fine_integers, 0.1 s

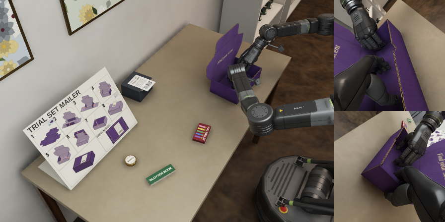R 549 -131 23, 24 -5 -97, 8 100 -3, 4, tips 15 40 123, 21 59 123, 4 59 124, -12 59 120, -27 63 109. L 545 32 17, 16 1 -99, -17 98 -2, 72, tips 14 -2 124, 21 -88 125, 4 -89 125, -13 -90 122, -27 -89 109. Base. Camera 170 1196 1089, 38 -57 -73, -83 -55 0
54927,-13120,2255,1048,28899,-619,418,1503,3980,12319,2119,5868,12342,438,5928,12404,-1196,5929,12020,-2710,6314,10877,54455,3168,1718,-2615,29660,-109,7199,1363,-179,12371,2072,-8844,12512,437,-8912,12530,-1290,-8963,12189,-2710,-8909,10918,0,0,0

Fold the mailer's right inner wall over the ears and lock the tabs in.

54986,-12867,2273,887,28884,1160,0,1816,6528,11091,2004,5169,12086,454,5612,12309,-1236,5601,11903,-2718,6307,10879,54318,3334,578,-2566,29731,-204,6848,1485,-594,12425,2144,-8852,12530,438,-8932,12531,-1286,-8931,12187,-2772,-9149,10810,-4,0,3
